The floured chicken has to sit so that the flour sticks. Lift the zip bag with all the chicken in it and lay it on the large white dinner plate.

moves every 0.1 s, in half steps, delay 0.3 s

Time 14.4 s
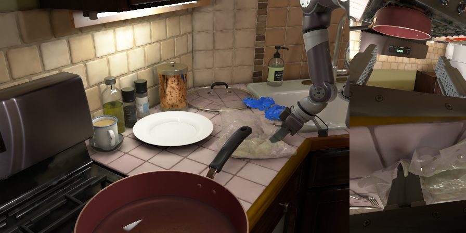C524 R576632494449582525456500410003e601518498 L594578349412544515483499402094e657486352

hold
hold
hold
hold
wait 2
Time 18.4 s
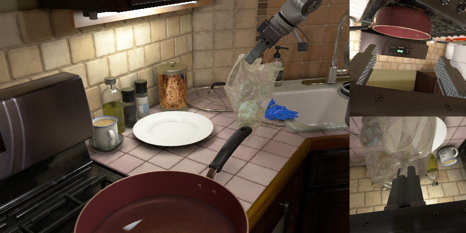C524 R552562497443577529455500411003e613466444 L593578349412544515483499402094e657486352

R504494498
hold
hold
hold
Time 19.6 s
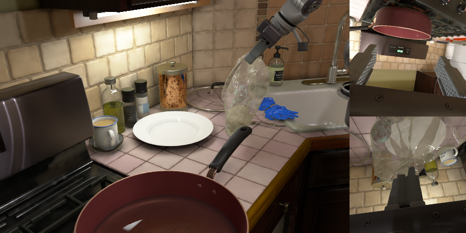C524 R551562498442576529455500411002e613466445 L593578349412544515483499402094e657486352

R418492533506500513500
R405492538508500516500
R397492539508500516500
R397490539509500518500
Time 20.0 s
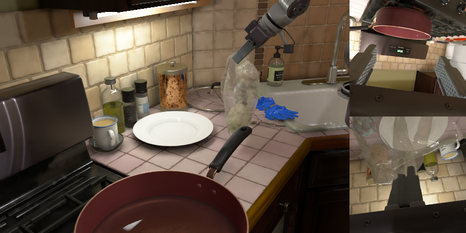C524 R539562503438572531455500411002e606469451 L593578349412544515483499402094e657486352

R398490541509500518500
R399490540509500518500e438536537 Le501500502
R399488540509500518500
R399488540509502518500
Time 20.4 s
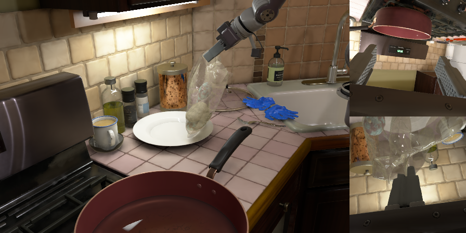C524 R516562511431564535455500411001e594477459 L593578349412544515483499402094e657486352

R399490540509502518500
R405492538509500518500
R422506532509500513500
R441522525508500512500
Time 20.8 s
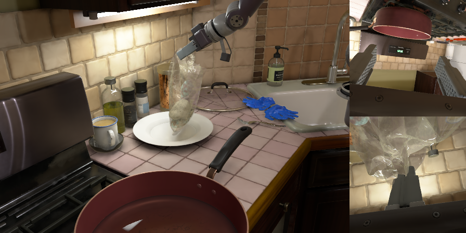C524 R494561520425555538454500411001e581485466 L593578349412544515483499402094e657486352

R465540515504500509500
R486554507
R499560503
R504562500
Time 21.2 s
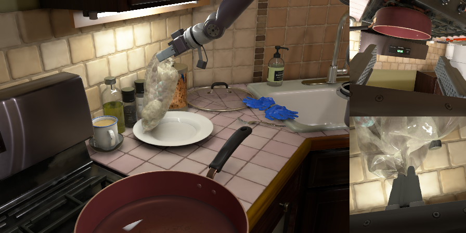C524 R480567525422548540455500411001e571496472 L593578349412544515483499402094e657486352

R508564498
R509566496
R514566493499500498500
R522566489496500493500
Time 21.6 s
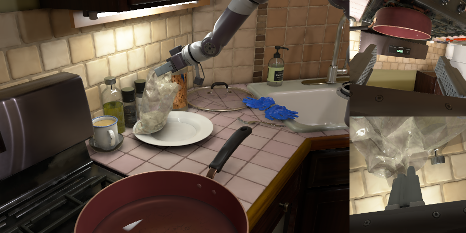C524 R480580525421547540455500411001e566504475 L593578349412544515483499402094e657486352

R531562485495500489500
R537560480493500486500
R540558478492500484500
R541556480492500484500
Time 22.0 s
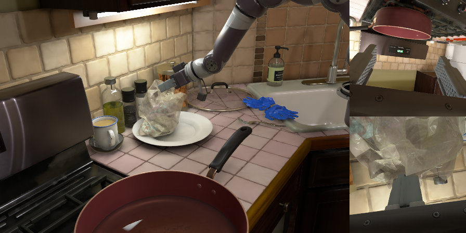C524 R484594523423551539454500411001e564511476 L593578349412544515483499402094e657486352

R541554480493500486500
R541552480493500486500
R534542483492500488500
R522528487494500492500
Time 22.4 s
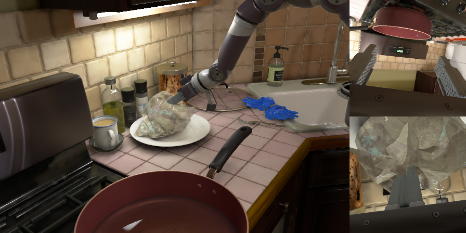C524 R492607519430561536454500411001e564514477 L593578349412544515483499402094e657486352

R512512492
hold
R504498498
R502498499
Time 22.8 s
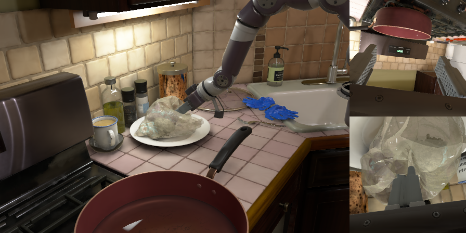C524 R497614517434567534454499411001e564515477 L593578349412544515483499402094e657486352

hold
hold
R502498499500500500540
R502498499500500500540
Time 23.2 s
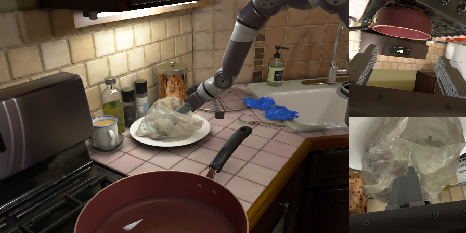C524 R497614516434567534454500411001e564515477 L593578349412544515483499402094e657486352

R502498499500500500540
R502498499500500500524
hold
R509492496
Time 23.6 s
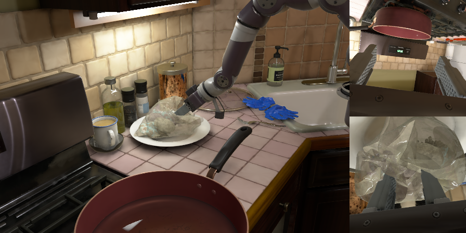C524 R497614516434567534454500411063e564515477 L593578349412544515483499402094e657486352

R520484490499500498500
R534470483498500496500
R548460474497500495500
R557454470496500493500
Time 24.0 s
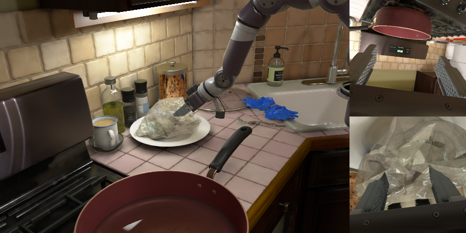C524 R498613516434567534454500411065e565513477 L593578349412544515483499402094e657486352

R562454467496500493500
R568454467496500491500
R577456462495500489500
R584458459494500487500
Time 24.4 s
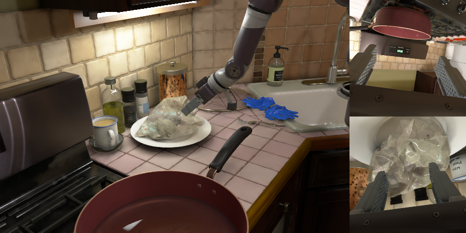C524 R509604510437571532454500411065e572502473 L593578349412544515483499402094e657486352

R591460453491500487500
R585464456491500487500
R575468461494500487500
R556476473496500491500
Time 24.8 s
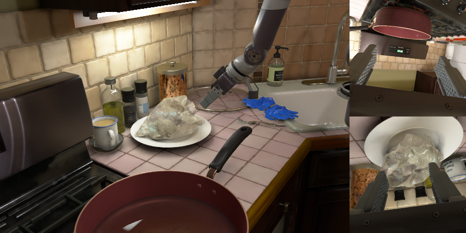C524 R526595501443577529454500411065e584489466 L593578349412544515483499402094e657486352

R538484482496500493500
R522492489
hold
hold
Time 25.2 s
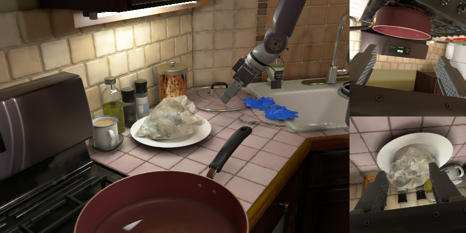C524 R538590495448581527454500411065e592481461 L593578349412544515483499402094e657486352

hold
hold
hold
hold
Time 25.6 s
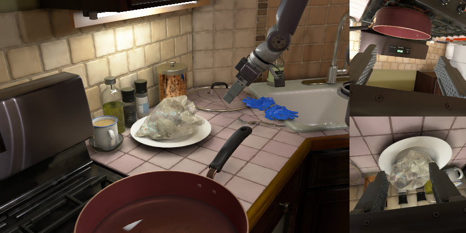C524 R539590495449582526454500411065e593481460 L593578349412544515483499402094e657486352

hold
hold
hold
hold
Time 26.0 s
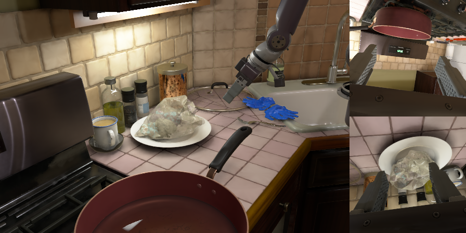C524 R539590495449582526454500411065e593481460 L593578349412544515483499402094e657486352

hold
hold
hold
hold
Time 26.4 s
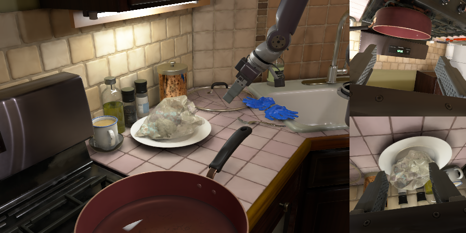C524 R539590495449582526454500411065e593481460 L593578349412544515483499402094e657486352

done
